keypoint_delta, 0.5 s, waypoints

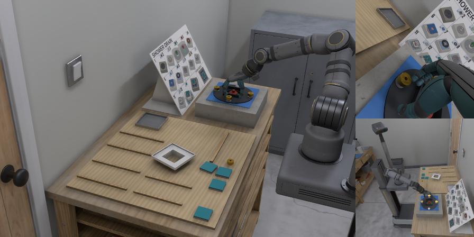R 251 848 1665, 0 100 -1, -93 0 37, 48, tips 12 10 105, 18 70 105, 4 72 105. Base. Camera 947, 1 50 86, 100 -2 0

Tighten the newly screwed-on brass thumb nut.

R499500462496500502505500500t500500500i500498500m500497501
